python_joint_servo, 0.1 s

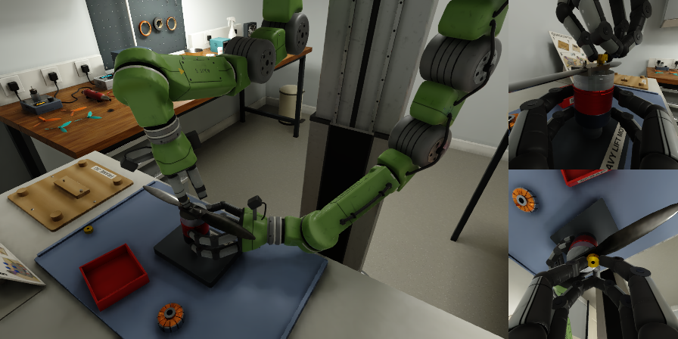R joints -1 -20 87 36 127 147 -116, 456 -164 161, -17 10 -98, -51 -86 0, 12, tips 17 -14 145, 18 14 145, -18 4 144, -18 -4 144. L joints -27 -9 10 67 132 -45 -26, 466 -147 86, 51 -86 0, -86 -51 0, 49, tips 19 32 146, 18 -33 146, -18 -34 146, -18 33 146. Torso joints 831. Base. Camera 784 212 549, -69 -46 -56, -56 83 0
right.servo_j([-0.019, -0.354, 1.515, 0.635, 2.217, 2.570, -2.019])
right.gripper.move(0.012)
right.move_thumb(0.017, -0.014, 0.145)
right.move_index(0.018, 0.014, 0.145)
right.move_middle(-0.018, 0.004, 0.144)
right.move_ring(-0.018, -0.004, 0.144)
left.servo_j([-0.467, -0.151, 0.181, 1.161, 2.304, -0.778, -0.447])
left.gripper.move(0.049)
left.move_thumb(0.019, 0.032, 0.146)
left.move_index(0.018, -0.033, 0.146)
left.move_middle(-0.018, -0.034, 0.146)
left.move_ring(-0.018, 0.033, 0.146)
torso.move(0.831)
base.move(0.000, 0.000, 0.000)

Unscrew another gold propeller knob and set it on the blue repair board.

right.servo_j([-0.045, -0.337, 1.548, 0.565, 2.124, 2.596, -2.424])
right.gripper.move(0.000)
right.move_thumb(0.019, 0.023, 0.119)
right.move_index(0.017, -0.038, 0.099)
right.move_middle(-0.018, -0.043, 0.097)
right.move_ring(-0.018, 0.043, 0.097)
left.servo_j([-0.467, -0.147, 0.171, 1.166, 2.306, -0.778, -0.444])
left.gripper.move(0.034)
left.move_thumb(0.019, -0.002, 0.131)
left.move_index(0.019, 0.014, 0.125)
left.move_middle(-0.017, 0.014, 0.124)
left.move_ring(-0.017, -0.013, 0.126)
